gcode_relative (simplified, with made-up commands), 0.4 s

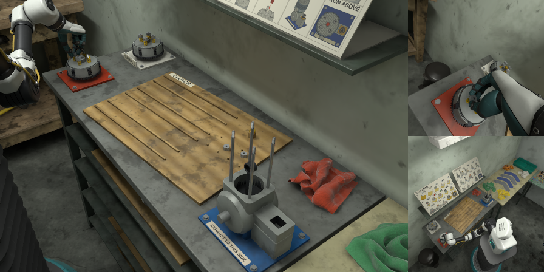R 517 -344 99, 1 1 -100, 73 -69 0, 8, tips 15 35 124, 25 58 126, 6 58 125, -10 41 57, -21 41 52. Base. Camera -883 -508 759, 77 -17 -61, -21 -98 0

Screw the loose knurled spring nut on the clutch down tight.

G91 G1 X0.0 Y0.2 Z-0.4 A0.2 B0.2 C-47.7 S0.0
M100 (thumb) 1.1 -1.4 1.1
M100 (index) 0.3 1.3 -0.1
M100 (middle) -0.2 2.2 0.8
M100 (ring) -0.5 0.8 -1.3
M100 (little) -0.2 0.4 -1.2
